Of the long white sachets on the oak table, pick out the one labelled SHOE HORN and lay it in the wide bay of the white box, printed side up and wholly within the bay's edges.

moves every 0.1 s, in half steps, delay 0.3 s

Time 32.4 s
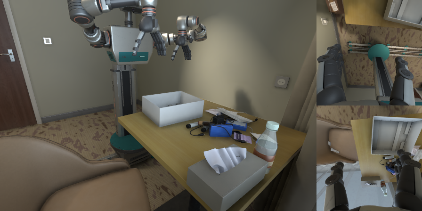C520 R491505445500600500582500557126t500425645i523574647m500574647r477574647e409460465 L543517548500600500418500442126t500576645i523426647m500426647r477426647e590472615

hold
B500500497
B500500489
B500500478
B500500467
B500500456
B500500447
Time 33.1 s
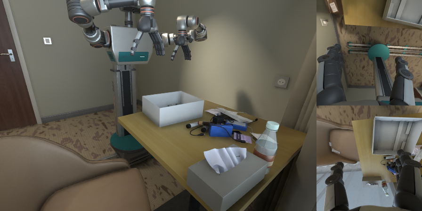C520 R488505444500600500583500556126t500425645i523574647m500574647r477574647e407460465 L542517546500600500417500444126t500576645i523426647m500426647r477426647e591472613

B500500440
B500500434
B500500428
B500500424
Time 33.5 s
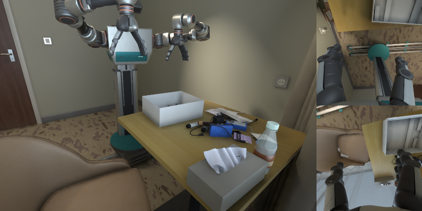C520 R464505438500600500590500543126t500425645i523574647m500574647r477574647e389460470 L532517531500600500410500457126t500576645i523426647m500426647r477426647e590472593

B500500423
B500500423
B500500424
B500500427
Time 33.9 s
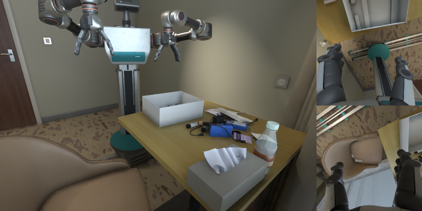C520 R427505436500600500598500522126t500425645i523574647m500574647r477574647e361460483 L513517512500600500403500478126t500576645i523426647m500426647r477426647e584472560

B500500431
B500500437
B500500445
B500500454
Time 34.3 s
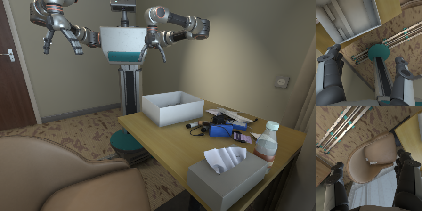C520 R388505442500600500600500499126t500425645i523574647m500574647r477574647e335460504 L490517496500600500400500501126t500576645i523426647m500426647r477426647e570472526

B500500463
B500500474
B500500485
hold
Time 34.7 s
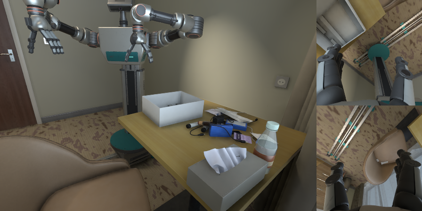C520 R363505452500600500599500483126t500425645i523574647m500574647r477574647e319460523 L472517489500600500401500517126t500576645i523426647m500426647r477426647e554472504

hold
L516504498500498500500t500499500i500501500m500501500r500501500 B500500500
L532510495498496499500t500493500i500507500m500507500r500507500
L562520490494494500500t500488500i500512500m500512500r500512500
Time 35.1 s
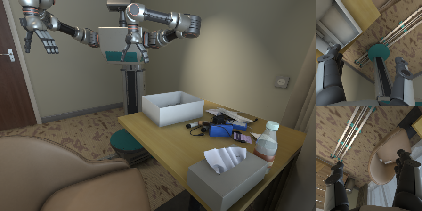C520 R357505455500600500598500479126t500425645i523574647m500574647r477574647e315460529 L467517488500600500402500520126t500576645i523426647m500426647r477426647e549472498

L587528487492492499500t500489500i500511500m500511500r500511500
L600532486494490500500t500491500i500511500m500511500r500511500
L600534486494488500500t500493500i500511500m500511500r500511500
L598532485492488499500t500494500i500511500m500511500r500511500
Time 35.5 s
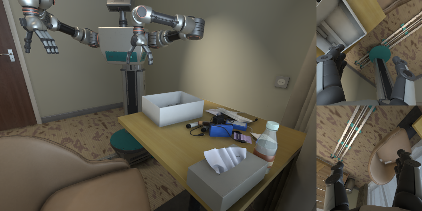C520 R356505455500600500598500479126t500425645i523574647m500574647r477574647e315460529 L477520486500600497401501517113t500567645i523436647m500436647r477436647e555475503

L598530485492490499500t500494500i500511500m500511500r500511500
L598532485492490499500t500493500i500511500m500511500r500511500
L598532485492490499500t500492499i500511500m500511500r500511500
L598532485492488499500t500491499i500504500m500504500r500504500
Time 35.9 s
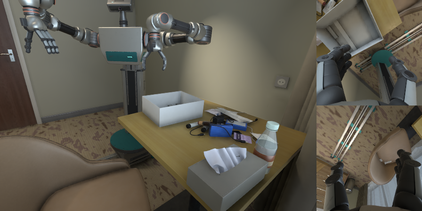C520 R357505455500600500598500479126t500425645i523574647m500574647r477574647e315460529 L499528483501600492400501509092t500559646i523449647m500449647r477449647e572481520

L598532485492488499500t500490500i500505500m500505500r500505500
L598532485492490499500t500490500i500504500m500504500r500504500
L598532485491490496500t500490500
L598532485491488496500t500496499i500503499m500503499r500503499
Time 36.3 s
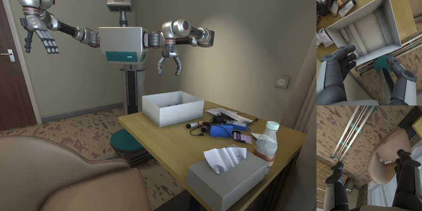C520 R357505455500600500598500479126t500425645i523574647m500574647r477574647e315460529 L521535479502599486400502500073t500550645i523459647m500459647r477459647e582485539

Re500500500 L597534484492488499500t500499500i500501500m500501500r500501500e511510558
L597534483492490499500t500498500i500501500m500501500r500501500e510512551
L597534484492490499500t500489499i500505500m500505500r500505500
L597536484492490499500t500498500i500499500m500499500r500499500
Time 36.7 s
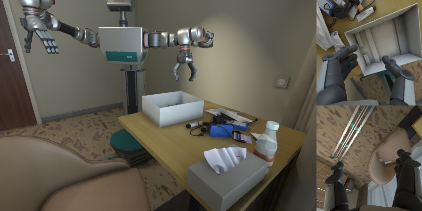C520 R357505455500600500598500479126t500425645i523574647m500574647r477574647e315460529 L543542476504598481400503492060t500541645i523463647m500463646r477463646e587487554

L597536484490490498500t500499500i500499500m500499500r500499500
L597536484490488498500t500502500
L596538486492488499500i500499500m500499500r500499500e500504517
L594540486492490499500t500501500e500508511
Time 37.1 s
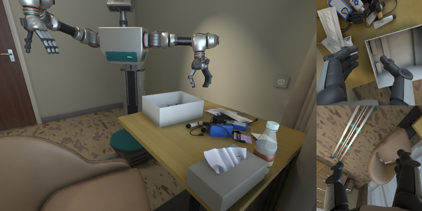C520 R357505455500600500598500479126t500425645i523574647m500574647r477574647e315460529 L565550472506597476401502484054t500537645i523465647m500465647r477465647e589488564

L595540484492490499500e499506502
L595540484492490499500e500504496
L591540482492490499500
L583538486492490499500
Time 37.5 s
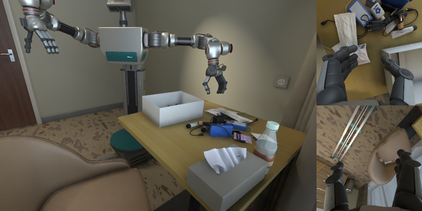C520 R357505455500600500598500479126t500425645i523574647m500574647r477574647e315460529 L586559469508595471403501476057t500538645i523464647m500464647r477464647e589489568

L572532488492492499500
L549522489494494498500
L529514492496496499500
hold
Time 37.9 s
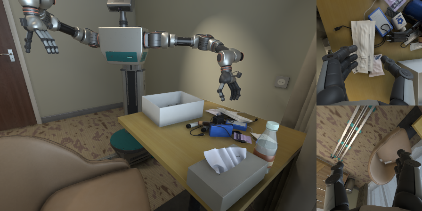C520 R357505455500600500598500479126t500425645i523574647m500574647r477574647e315460529 L606567466511594466405500469057t500538645i523464647m500464647r477463647e589490565

hold
hold
L500500500
L501502498502500501500
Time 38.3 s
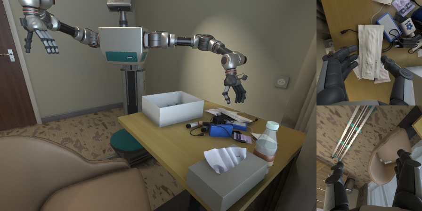C520 R357505455500600500598500479126t500425645i523574647m500574647r477574647e315460529 L612570465512593465406500467057t500538645i523463647m500463647r477463647e589490563

L499512497510500502500
L497524497519500506500
L500534496528498507500
L500542494534498507500
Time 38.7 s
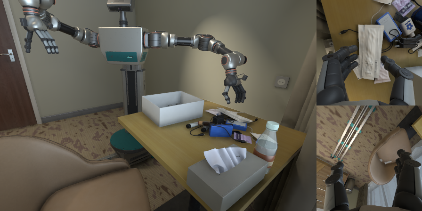C520 R357505455500600500598500479126t500425645i523574647m500574647r477574647e315460529 L612570465512593466406500467057t500538645i523463647m500463647r477463647e589490563

L498544493536500508500
L498544495533500509500
L500538496520500504500
L499532497506500500500
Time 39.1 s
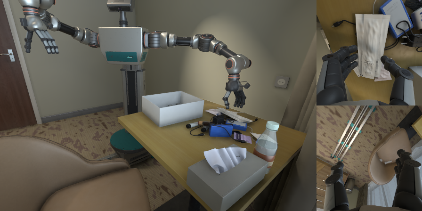C520 R357505455500600500598500479126t500425645i523574647m500574647r477574647e315460529 L612578464507599487406502466057t500538645i523463647m500463647r477463647e586491549

L500526500
L501524503
L500520500
L501514498
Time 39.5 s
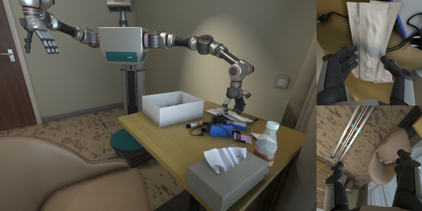C520 R357505455500600500598500479126t500425645i523574647m500574647r477574647e315460529 L611586464504600499406503467057t500538645i523463647m500463647r477463647e581494535

L500510500
L499508502
hold
Lt500501500i500499500
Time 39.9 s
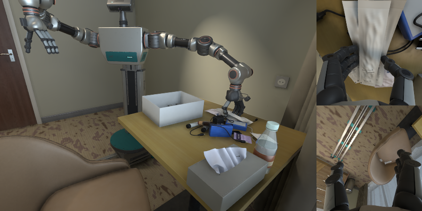C520 R357505455500600500598500479126t500425645i523574647m500574647r477574647e315460529 L611590464504600499406503467057t500538645i523463647m500463647r477463647e580496534

hold
Lr500499500
hold
hold
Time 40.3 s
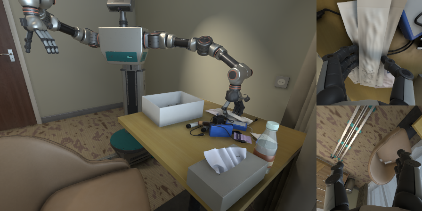C520 R357505455500600500598500479126t500425645i523574647m500574647r477574647e315460529 L611590464504600499406503467057t500538645i523463647m500463647r477463647e580496534

hold
hold
Lt500500501i500501500m500501500r500501500
Lt500494500i500507500m500507500r500507500
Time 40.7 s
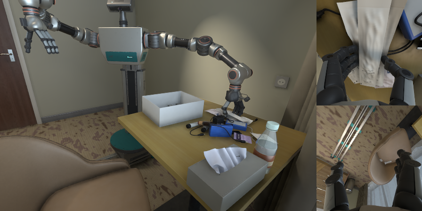C520 R357505455500600500598500479126t500425645i523574647m500574647r477574647e315460529 L611590464504600499406503467057t500538645i523463647m500463647r477463646e580496534

Lt500488500i500512500m500512500r500512500
Lt500488500i500511500m500511500r500512500
Lt500496500i500502500m500501500r500502500
Lt500493498i500503499m500502499r500503499
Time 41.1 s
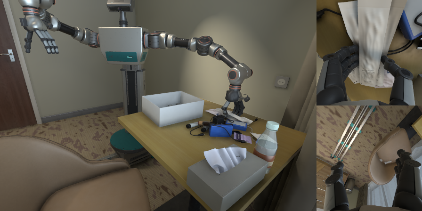C520 R357505455500600500598500479126t500425645i523574647m500574647r477574647e315460529 L611590464504600499406503467051t500536645i523466647m500467647r477466647e580496534

Lt500493498i500503499m500503499r500503499
Lt500494499
Li500503500
hold
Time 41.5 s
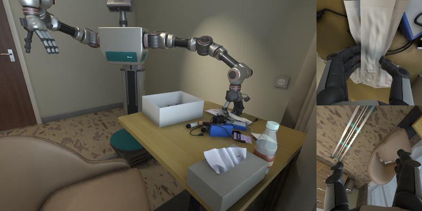C520 R357505455500600500598500479126t500425645i523574647m500574647r477574647e315460529 L611590464504600499406503467037t500528644i523473646m500473646r477473646e580496534

Lt500497500i500503500m500502500r500502500
L503504499
Lt500497499m500502500r500502500
Lt500496499i500502500r500502500
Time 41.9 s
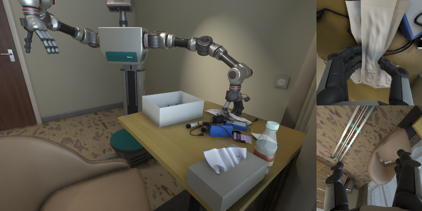C520 R357505455500600500598500479126t500425645i523574647m500574647r477574647e315460529 L611590464504600499406503467031t500525644i523475646m500476646r477475646e580496534

Lr500502500
Li500502500m500501500
L500502500r500502500
L500498500t500498500
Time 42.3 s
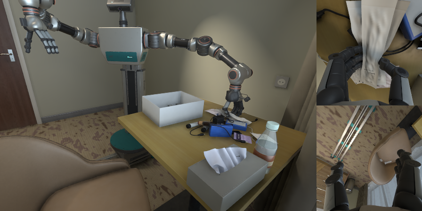C520 R357505455500600500598500479126t500425645i523574647m500574647r477574647e315460529 L611590464504600499406503467028t500524644i523476646m500478646r477476646e580496533

L500494500t500499500r500501500
L500488500t500500501
L500484500
L500482500t500501501
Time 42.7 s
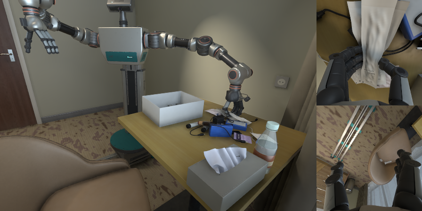C520 R357505455500600500598500479126t500425645i523574647m500574647r477574647e315460529 L611590464504600499406503467026t500523644i523477646m500478646r477477646e580496534

L500482500
L500480500
L500480500m500500501
L500480500t500502500i500498500m500498501r500498501
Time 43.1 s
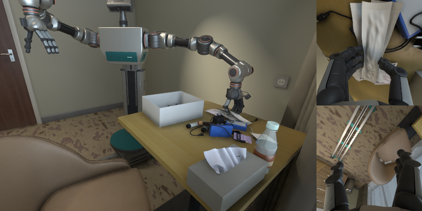C520 R357505455500600500598500479126t500425645i523574647m500574647r477574647e315460529 L611587464504600499406503467027t500523645i523478646m500478646r477478646e580495535

L500478500
L500484500m500498500
hold
hold
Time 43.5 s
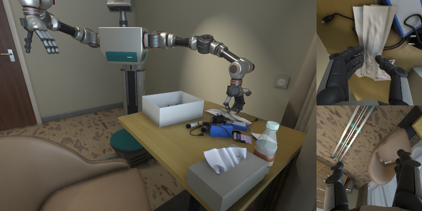C520 R357505455500600500598500479126t500425645i523574647m500574647r477574647e315460529 L611582464504600499406503467029t500524645i523477646m500478647r477477646e581493537

hold
L500500500
hold
hold
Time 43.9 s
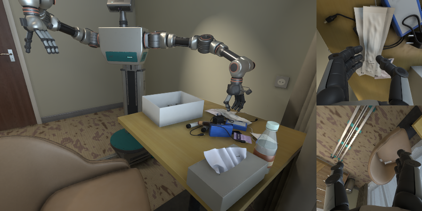C520 R357505455500600500598500479126t500425645i523574647m500574647r477574647e315460529 L611581464504600499406503467032t500525645i523476646m500476647r477476647e582493537

hold
hold
hold
hold
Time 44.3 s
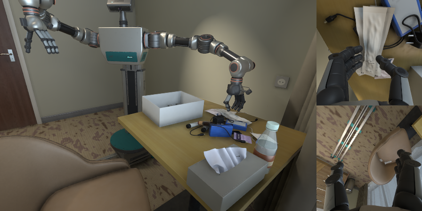C520 R357505455500600500598500479126t500425645i523574647m500574647r477574647e315460529 L611581464504600499406503467032t500526645i523476646m500476647r477476647e582493537

hold
hold
hold
hold
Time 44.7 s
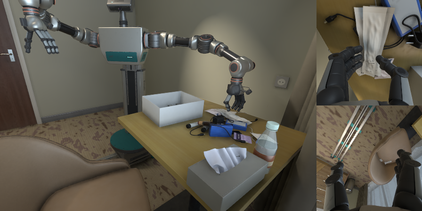C520 R357505455500600500598500479126t500425645i523574647m500574647r477574647e315460529 L611581464504600499406503467032t500526645i523476646m500476647r477476647e582493537

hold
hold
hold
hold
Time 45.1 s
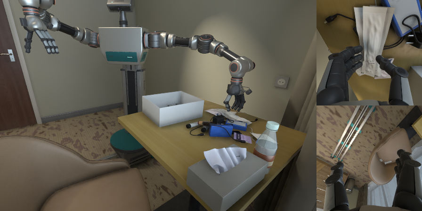C520 R357505455500600500598500479126t500425645i523574647m500574647r477574647e315460529 L611581464504600499406503467032t500526645i523476646m500476647r477476647e582493537

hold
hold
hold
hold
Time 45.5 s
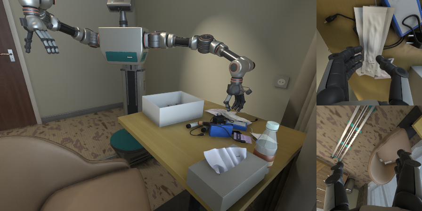C520 R357505455500600500598500479126t500425645i523574647m500574647r477574647e315460529 L611581464504600499406503467032t500526645i523476646m500476647r477476647e582493537

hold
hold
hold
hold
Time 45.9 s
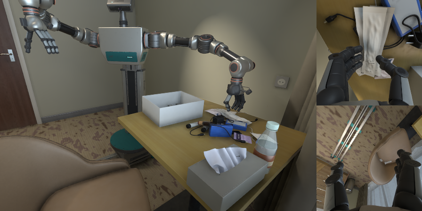C520 R357505455500600500598500479126t500425645i523574647m500574647r477574647e315460529 L611581464504600499406503467032t500526645i523476646m500476647r477476647e582493537

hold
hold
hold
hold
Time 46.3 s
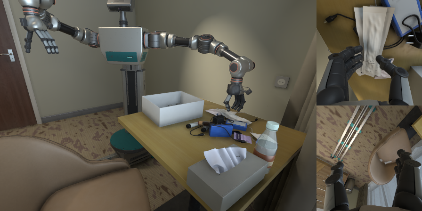C520 R357505455500600500598500479126t500425645i523574647m500574647r477574647e315460529 L611581464504600499406503467032t500526645i523476646m500476647r477476647e582493537

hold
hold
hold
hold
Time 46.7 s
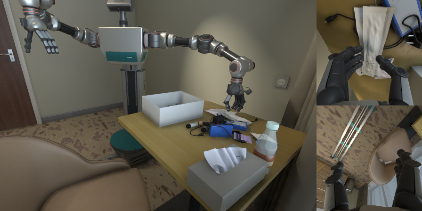C520 R357505455500600500598500479126t500425645i523574647m500574647r477574647e315460529 L611581464504600499406503467032t500526645i523476646m500476647r477476647e582493537

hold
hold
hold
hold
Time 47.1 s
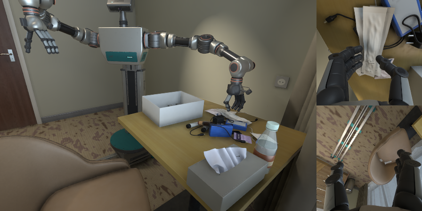C520 R357505455500600500598500479126t500425645i523574647m500574647r477574647e315460529 L611581464504600499406503467032t500526645i523476646m500476647r477476647e582493537

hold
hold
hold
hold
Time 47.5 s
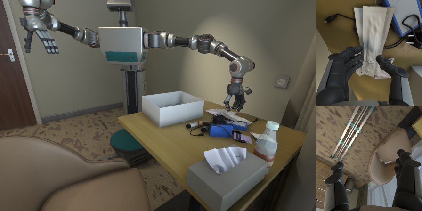C520 R357505455500600500598500479126t500425645i523574647m500574647r477574647e315460529 L611581464504600499406503467032t500526645i523476646m500476647r477476647e582493537

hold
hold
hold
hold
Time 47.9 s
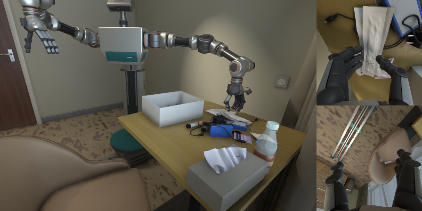C520 R357505455500600500598500479126t500425645i523574647m500574647r477574647e315460529 L611581464504600499406503467032t500526645i523476646m500476647r477476647e582493537

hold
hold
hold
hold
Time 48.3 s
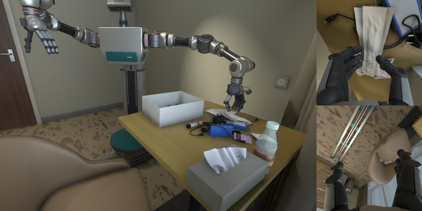C520 R357505455500600500598500479126t500425645i523574647m500574647r477574647e315460529 L611581464504600499406503467032t500526645i523476646m500476647r477476647e582493537

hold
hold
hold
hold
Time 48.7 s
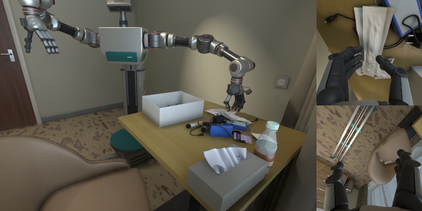C520 R357505455500600500598500479126t500425645i523574647m500574647r477574647e315460529 L611581464504600499406503467032t500526645i523476646m500476647r477476647e582493537

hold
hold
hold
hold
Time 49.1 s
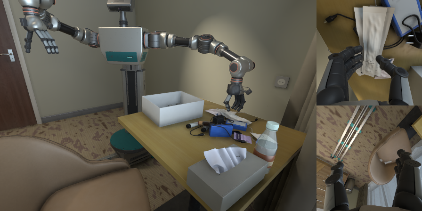C520 R357505455500600500598500479126t500425645i523574647m500574647r477574647e315460529 L611581464504600499406503467032t500526645i523476646m500476647r477476647e582493537

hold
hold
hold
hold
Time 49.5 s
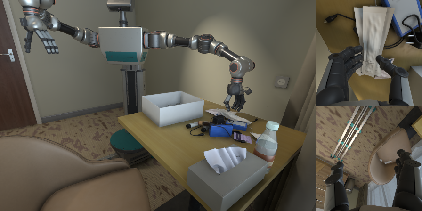C520 R357505455500600500598500479126t500425645i523574647m500574647r477574647e315460529 L611581464504600499406503467032t500526645i523476646m500476647r477476647e582493537

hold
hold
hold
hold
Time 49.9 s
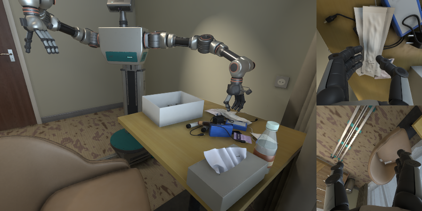C520 R357505455500600500598500479126t500425645i523574647m500574647r477574647e315460529 L611581464504600499406503467032t500526645i523476646m500476647r477476647e582493537

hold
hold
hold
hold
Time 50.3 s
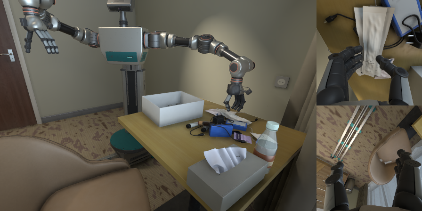C520 R357505455500600500598500479126t500425645i523574647m500574647r477574647e315460529 L611581464504600499406503467032t500526645i523476646m500476647r477476647e582493537

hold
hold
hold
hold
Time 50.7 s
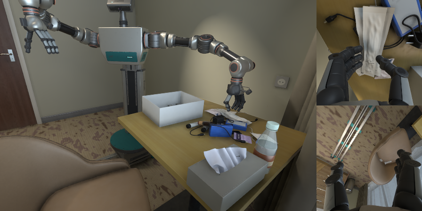C520 R357505455500600500598500479126t500425645i523574647m500574647r477574647e315460529 L611581464504600499406503467032t500526645i523476646m500476647r477476647e582493537

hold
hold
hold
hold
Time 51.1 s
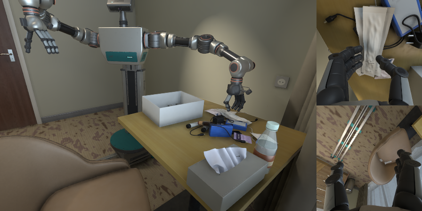C520 R357505455500600500598500479126t500425645i523574647m500574647r477574647e315460529 L611581464504600499406503467032t500526645i523476646m500476647r477476647e582493537

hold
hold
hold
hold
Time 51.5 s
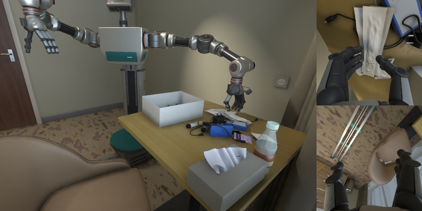C520 R357505455500600500598500479126t500425645i523574647m500574647r477574647e315460529 L611581464504600499406503467032t500526645i523476646m500476647r477476647e582493537

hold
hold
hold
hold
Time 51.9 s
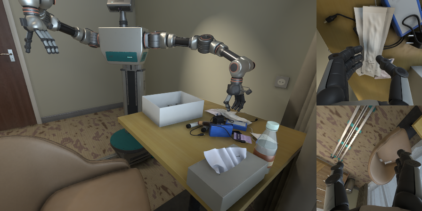C520 R357505455500600500598500479126t500425645i523574647m500574647r477574647e315460529 L611581464504600499406503467032t500526645i523476646m500476647r477476647e582493537

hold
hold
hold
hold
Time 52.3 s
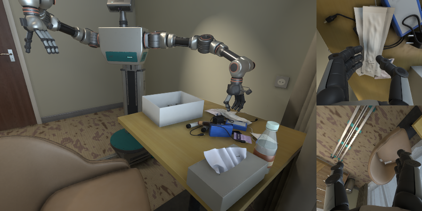C520 R357505455500600500598500479126t500425645i523574647m500574647r477574647e315460529 L611581464504600499406503467032t500526645i523476646m500476647r477476647e582493537

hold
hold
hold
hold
